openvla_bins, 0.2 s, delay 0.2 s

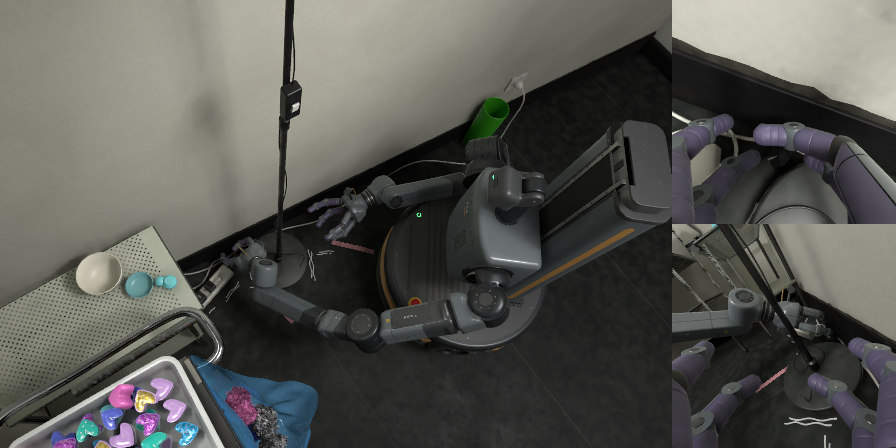R -50 8 1900, -86 51 -4, -39 -59 71, 150, tips 22 -87 176, 22 82 176, -22 37 176, -22 -37 176. L -361 87 1989, -47 -29 84, 70 -69 15, 28, tips 22 -19 148, 22 -66 176, -22 -37 176, -22 34 176. Camera 1992, 11 -36 -93

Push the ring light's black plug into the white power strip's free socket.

128 128 128 128 128 128 253 128 128 128 128 128 128 128 128 128 128 128 128 127 128 131 128 128 128 50 128 128 125 128 128 128 128 128 128 128 128 128
